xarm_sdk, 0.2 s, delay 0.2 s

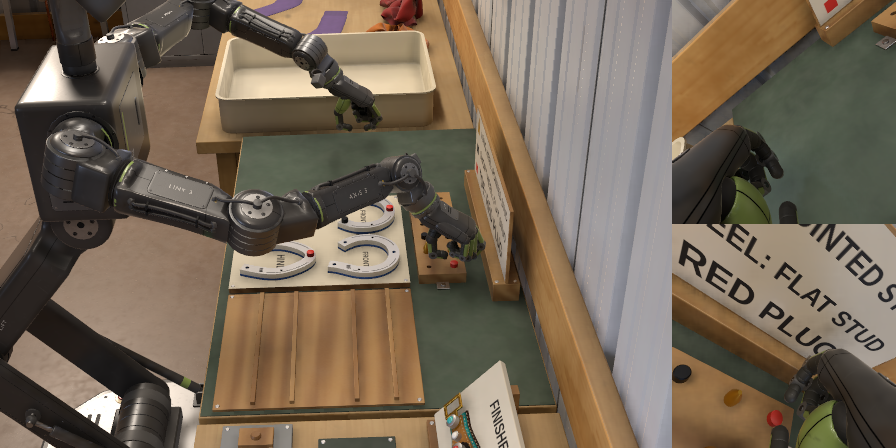R 702 -134 23, 0 -1 -100, 99 -14 0, 14, tips 17 27 106, 17 67 108, 6 44 74, -10 40 66, -21 39 60. L 538 380 42, 0 -2 -100, -100 1 0, 13, tips 17 -27 106, 17 -67 108, 6 -43 74, -10 -40 66, -21 -39 59. Base. Camera 483 -1626 1076, 0 84 -54, 100 -2 -4
right.set_servo_cartesian([701.5, -134.1, 22.6, 179.8, 0.8, 81.9])
right.set_gripper_position(120)
right.move_thumb(17.2, 26.9, 106.3)
right.move_index(17.5, 67.1, 108.1)
right.move_middle(6.2, 43.8, 74.1)
right.move_ring(-10.3, 40.4, 65.8)
right.move_little(-21.1, 38.7, 60.0)
left.set_servo_cartesian([537.7, 380.3, 42.4, 179.9, -1.0, -90.5])
left.set_gripper_position(118)
left.move_thumb(17.0, -26.9, 106.1)
left.move_index(17.2, -67.1, 107.9)
left.move_middle(6.1, -43.4, 73.8)
left.move_ring(-9.6, -40.2, 66.2)
left.move_little(-21.0, -39.3, 59.4)
base.move(0.0, 0.0, 0.0)

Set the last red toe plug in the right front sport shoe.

right.set_servo_cartesian([701.5, -133.8, 14.0, 179.4, 0.8, 81.9])
right.set_gripper_position(118)
right.move_thumb(17.1, 26.7, 106.3)
right.move_index(17.3, 67.2, 108.1)
right.move_middle(6.2, 43.8, 74.2)
right.move_ring(-10.3, 40.5, 64.9)
right.move_little(-20.7, 38.6, 60.1)
left.set_servo_cartesian([537.4, 379.8, 42.9, 179.9, -1.0, -90.5])
left.set_gripper_position(115)
left.move_thumb(17.0, -27.1, 106.1)
left.move_index(16.8, -67.4, 107.9)
left.move_middle(5.8, -43.2, 73.7)
left.move_ring(-9.8, -40.3, 65.4)
left.move_little(-20.8, -39.4, 59.1)
base.move(0.0, -0.1, 0.0)
